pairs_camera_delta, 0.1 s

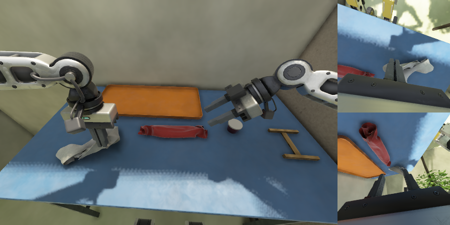R 132 9 401, -75 46 48, -2 70 -71, 50. L -195 87 373, -3 82 57, -100 -2 -3, 3. Base. Camera 461, 0 -70 -71

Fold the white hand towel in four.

R: position x=-3 y=+0 z=-4 rotation rx=+0.0 ry=-2.1 rz=+0.7 | L: position x=+8 y=-12 z=-11 rotation rx=+1.0 ry=-6.3 rz=-5.7 grip=+2 | base forward=+0 left=+0 turn_left=+0.0
